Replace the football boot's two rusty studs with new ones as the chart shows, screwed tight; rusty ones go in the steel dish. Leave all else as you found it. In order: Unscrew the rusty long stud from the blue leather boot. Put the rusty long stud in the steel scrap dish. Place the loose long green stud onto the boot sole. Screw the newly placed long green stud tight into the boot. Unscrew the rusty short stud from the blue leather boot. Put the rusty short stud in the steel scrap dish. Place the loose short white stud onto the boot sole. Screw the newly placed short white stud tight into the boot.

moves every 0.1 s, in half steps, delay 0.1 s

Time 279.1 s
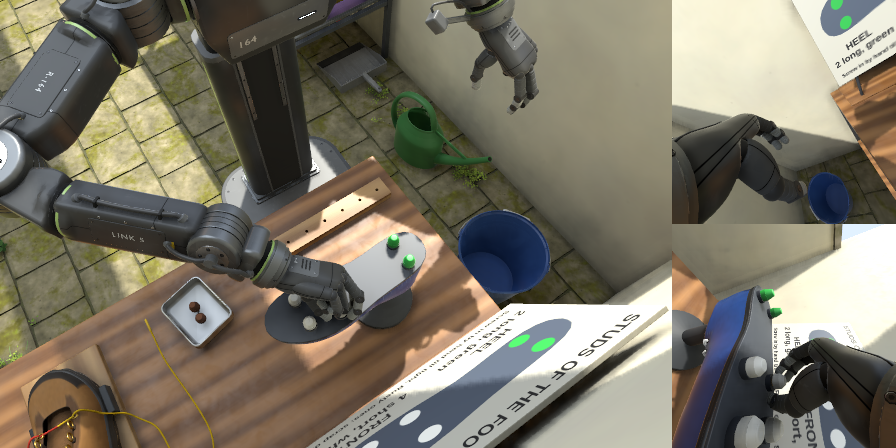C564 R494666298529584454596475514024t513521604i520558606m505557605r492534553l482533549e388624333 L555644376500600500424500565053t513493604i520428606m505428605r492466555l482467550e576584457

R504494500535482527500
R504492502535482527500r500500502l501500501
R504494502534482525500e559492483
R504494502535482527500 Le502504496
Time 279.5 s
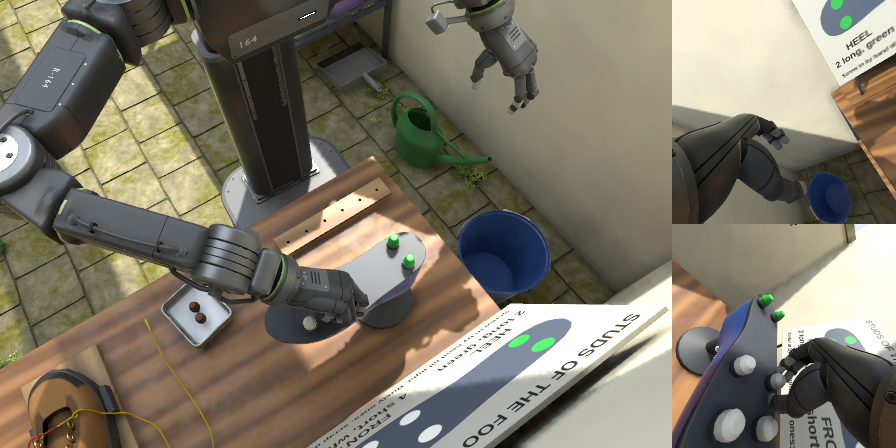C564 R494666298517595473597488520024t513521604i520558606m505557605r492534555l482533550e396620330 L555644376500600500424500565053t513493604i520428606m505428605r492466555l482467550e576584457

R504496500535482527500
R504496500532478525500t500502500i500496500m500497500
R504496502522448520500t500504500i500494500m500495500
R502498504511420511500i500494500m500495500e604498495
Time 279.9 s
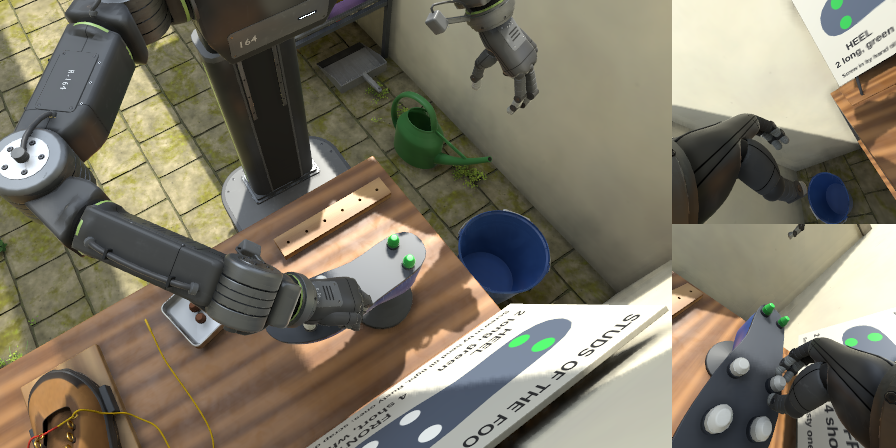C564 R495666298504600495595498530023t513521604i520557606m505557605r492534556l483533550e407620328 L555644376500600500424500565053t513493604i520428606m505428605r492466555l482467550e576584457

R500498504504428504500t500504501m500496500
Ri500499500
Rt500504499i499496499m500497499
Rt501514495i498491497m500493497r500500498l500500498
